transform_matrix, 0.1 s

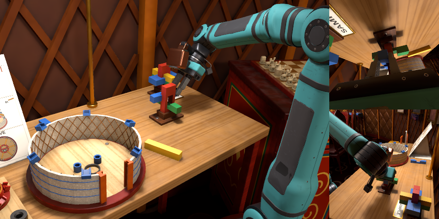R 521 -155 91, 19 59 -79, -95 31 0, 23. Camera -9 820 611, 44 -76 -48, -84 -53 7
matrix: -0.247 -0.950 0.190 0.521 -0.745 0.312 0.589 -0.155 -0.619 0.004 -0.785 0.091; gripper: 0.023

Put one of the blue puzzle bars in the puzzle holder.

matrix: -0.227 -0.959 0.173 0.518 -0.752 0.285 0.594 -0.154 -0.619 0.005 -0.786 0.089; gripper: 0.000
